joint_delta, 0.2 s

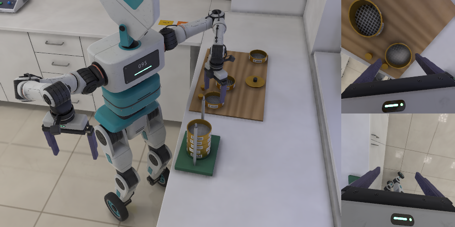R joints 158 59 -136 71 -67 115 -124, 398 -501 353, 0 0 -100, -79 -62 0, 128. L joints 109 84 -109 135 92 -89 -51, 304 326 74, 0 0 -100, 98 -21 0, 123. Torso joints 392. Base. Camera 1216 -794 1265, -55 49 -68, 68 73 -3

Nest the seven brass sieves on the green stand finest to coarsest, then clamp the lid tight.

L493500497499492506500500 B500500500
